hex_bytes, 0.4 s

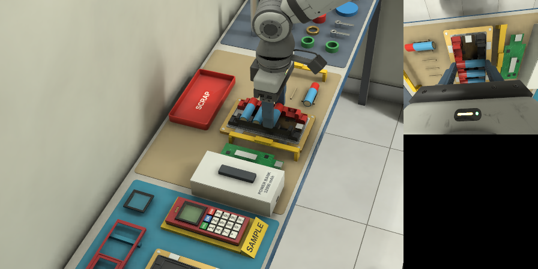R 89 848 928, 1 100 -1, -40 -1 -92, 64. Camera 896, -5 70 71, 100 7 0

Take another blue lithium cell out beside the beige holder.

8137676E27FE8057FE81F
